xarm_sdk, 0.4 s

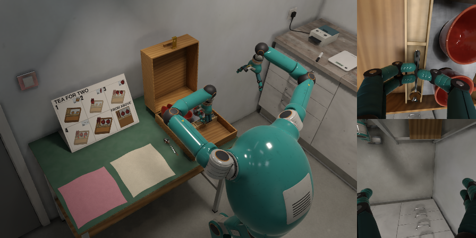R 485 -381 208, 12 1 -99, 99 0 12, 126, tips 0 -91 135, 12 89 136, -12 90 136. L 502 -51 53, 12 0 -99, 99 -1 12, 2, tips 0 10 129, 12 -9 131, -12 -9 131. Base. Camera -502 963 1446, 55 -46 -70, -60 -80 5
right.set_servo_cartesian([485.1, -380.5, 207.8, 173.2, -0.5, 90.1])
right.set_gripper_position(850)
right.move_thumb(0.0, -91.1, 134.7)
right.move_index(11.5, 89.5, 136.4)
right.move_middle(-11.5, 89.8, 136.2)
left.set_servo_cartesian([502.3, -50.6, 53.3, 173.4, -0.3, 89.6])
left.set_gripper_position(12)
left.move_thumb(0.0, 10.0, 128.6)
left.move_index(11.5, -9.2, 130.6)
left.move_middle(-11.5, -8.6, 130.8)
base.move(0.0, 0.0, 0.0)

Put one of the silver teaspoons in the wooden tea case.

right.set_servo_cartesian([485.0, -380.5, 207.8, 173.2, -0.5, 90.1])
right.move_thumb(0.0, -91.8, 134.3)
right.move_index(11.5, 89.7, 136.3)
right.move_middle(-11.5, 89.8, 136.1)
left.set_servo_cartesian([502.3, -50.7, 42.9, 173.4, -0.3, 89.6])
left.set_gripper_position(3)
left.move_thumb(0.0, 6.3, 125.8)
left.move_index(11.5, -5.8, 128.7)
left.move_middle(-11.5, -6.3, 129.1)
base.move(0.0, 0.2, 0.0)
